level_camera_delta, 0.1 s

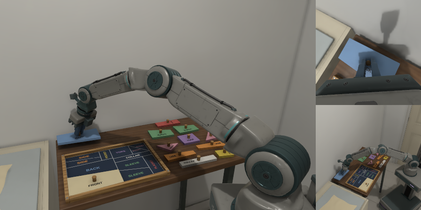R -348 495 921, -36 91 22, 53 0 85, 14. Base. Camera 554, 1 36 93, 100 -2 0

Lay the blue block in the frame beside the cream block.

R516474472500500500486 B500500500
